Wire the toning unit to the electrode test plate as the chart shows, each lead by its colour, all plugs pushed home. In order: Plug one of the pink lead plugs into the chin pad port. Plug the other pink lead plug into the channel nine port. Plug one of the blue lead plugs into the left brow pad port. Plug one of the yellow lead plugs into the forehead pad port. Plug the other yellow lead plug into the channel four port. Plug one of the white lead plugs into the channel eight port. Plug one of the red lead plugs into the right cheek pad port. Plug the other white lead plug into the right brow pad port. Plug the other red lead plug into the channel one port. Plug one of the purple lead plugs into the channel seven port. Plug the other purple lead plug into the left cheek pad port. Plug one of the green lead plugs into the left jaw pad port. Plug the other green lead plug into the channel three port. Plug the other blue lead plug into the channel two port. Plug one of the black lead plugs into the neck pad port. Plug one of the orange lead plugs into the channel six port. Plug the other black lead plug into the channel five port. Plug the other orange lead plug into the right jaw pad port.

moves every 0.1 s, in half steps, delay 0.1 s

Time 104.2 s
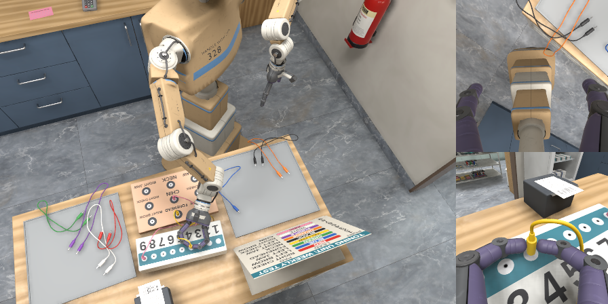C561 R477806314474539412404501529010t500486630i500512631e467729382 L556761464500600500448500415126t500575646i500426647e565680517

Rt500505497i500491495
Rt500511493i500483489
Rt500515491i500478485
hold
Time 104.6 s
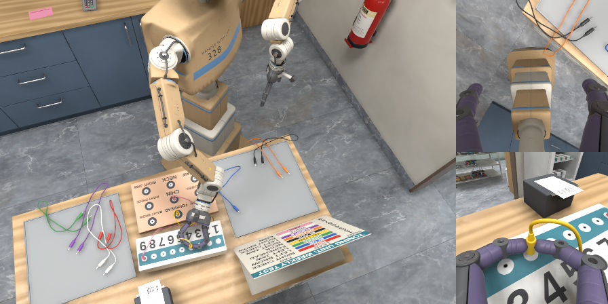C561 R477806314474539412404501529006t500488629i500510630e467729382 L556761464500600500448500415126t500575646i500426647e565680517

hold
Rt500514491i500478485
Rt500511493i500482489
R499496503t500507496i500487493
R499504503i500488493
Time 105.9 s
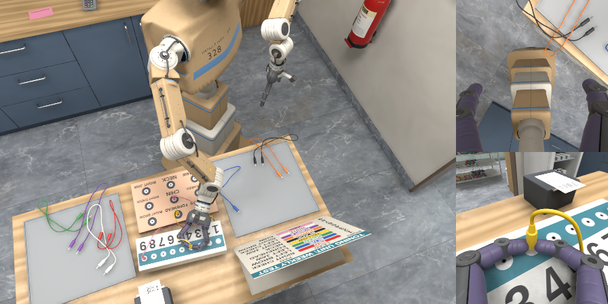C561 R477809314474539412404501529005t500488629i500510631e468731383 L556761464500600500448500415126t500575646i500426647e565680517

Ri500477484
R499490506
hold
hold
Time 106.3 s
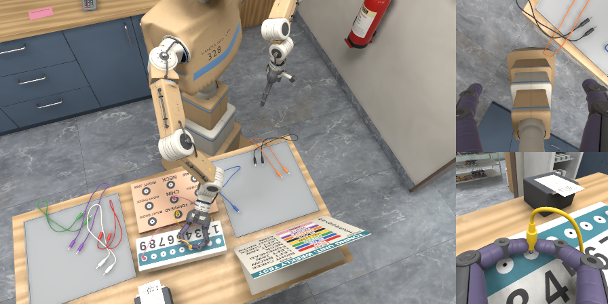C561 R477807314474539412404501529005t500488630i500510631e467730382 L556761464500600500448500415126t500575646i500426647e565680517

R499496503
Rt500510494i500484489
Rt500501498i500497496
Rt500494501i500507499
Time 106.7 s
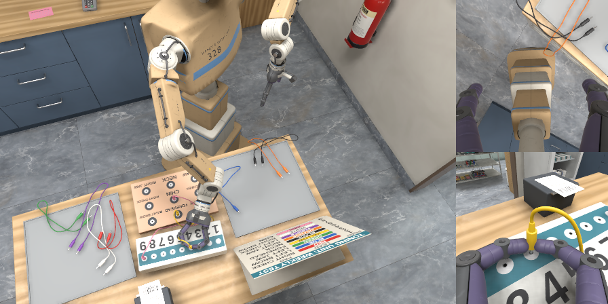C561 R477807314474539412404501529005t500488630i500510631e467730382 L556761464500600500448500415126t500575646i500426647e565680517

Rt500493501i500508500
Rt500494501i500508501
Rt500497500i500506501
Ri500502500
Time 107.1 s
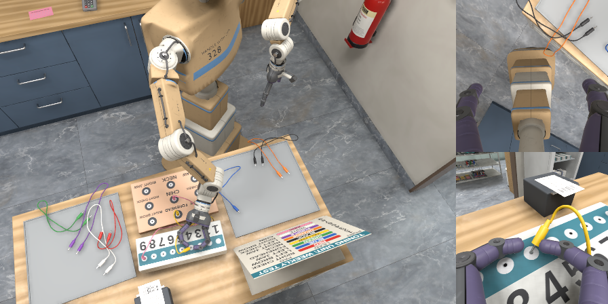C561 R477807314474539412404501529019t500482630i500517630e467730382 L556761464500600500448500415126t500575646i500426647e565680517

R498494504
Ri500499500
hold
Rt500501500
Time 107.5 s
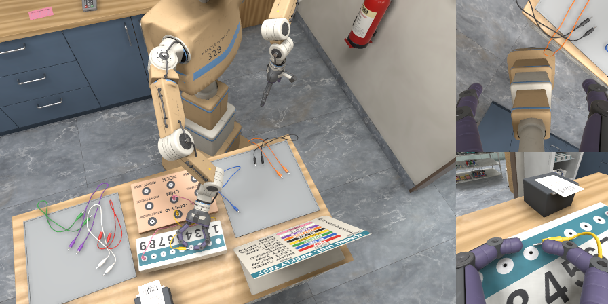C561 R477807314474539412404501529022t500480630i500519631e467730382 L556761464500600500448500415126t500575646i500426647e565680517

hold
R501492504
R501468509
R502444513502500499500
R501438512514502495500
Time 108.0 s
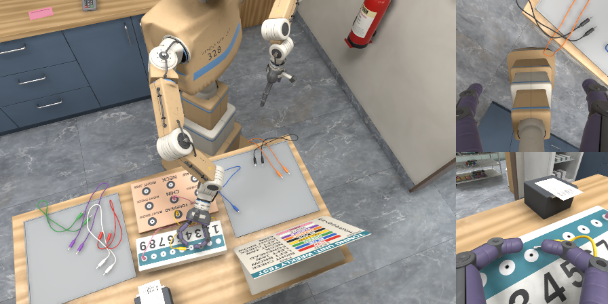C561 R477803315474539412404501529021t500481630i500518631e466728382 L556761464500600500448500415126t500575646i500426647e565680517

R498444508529502493500
R498452504539500490500
R498458501545500489500
R498460501549500486500
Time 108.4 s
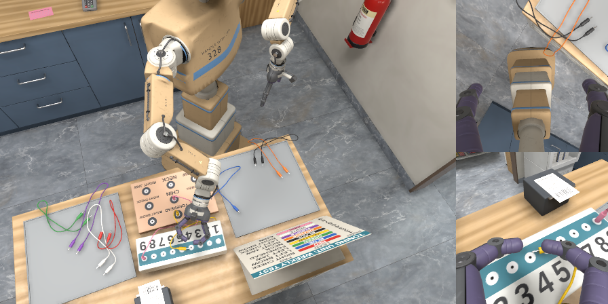C561 R477793316477560423404501529021t500481630i500518631e455716378 L556761464500600500448500415126t500575646i500426647e565680517

R498460501549500486500
R500460500549500486500
R500464500544500487500
R499476503528500491500
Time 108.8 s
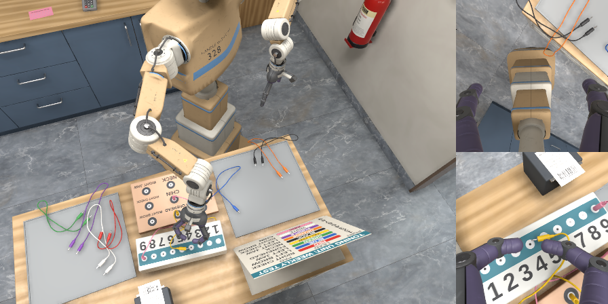C561 R478786316484585449404500529021t500481630i500518631e446708378 L556761464500600500448500415126t500575646i500426647e565680517

hold
hold
R499496503500500500500
hold
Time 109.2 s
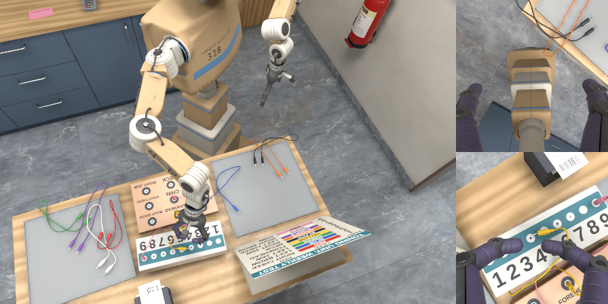C561 R478784316487589457404500529021t500481630i500518631e447706378 L556761464500600500448500415126t500575646i500426647e565680517

hold
hold
B498498502
B494495505
B489492508
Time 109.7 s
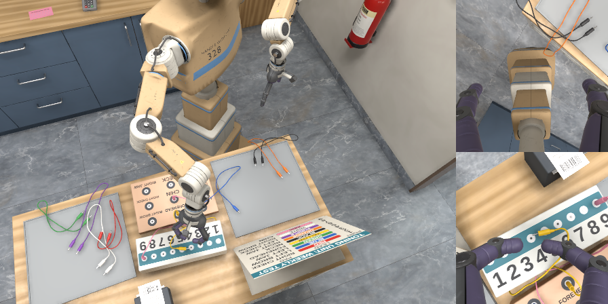C561 R478784316487589457404500529021t500481630i500518631e447706378 L556761465500600500448500415126t500575646i500426647e565680517

B485489511
B481486514
B477482517
B473479520
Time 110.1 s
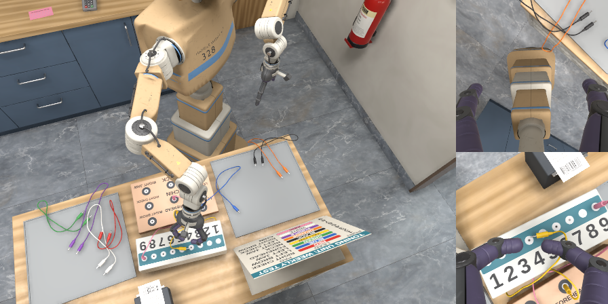C561 R476784315488589456403500526021t500481630i500518631e443706376 L549761466500600500451500413126t500575646i500426647e557680519

B470476523
B467474524
B464472527
B460469530
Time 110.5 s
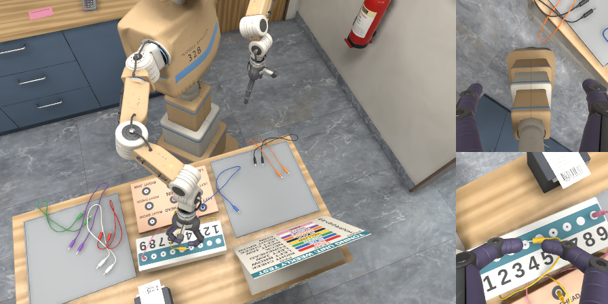C561 R473784313491589456402500519021t500481630i500518631e436706371 L536761468500600500457500410126t500575646i500426647e540680522

B458467531
B457465532
B456465533
B455464534
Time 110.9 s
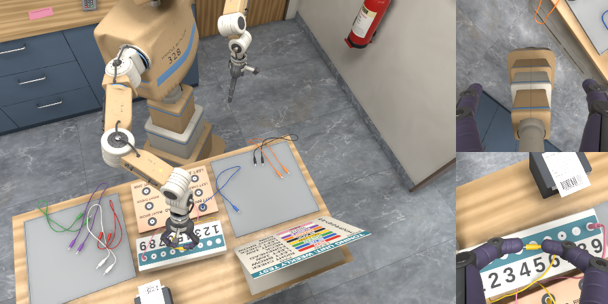C561 R469784309496589455401500510021t500481630i500518631e427706364 L517761470500600500465500406126t500575646i500426647e516680524

B455463534
R498496504 B454464534
B454464535
B454463535
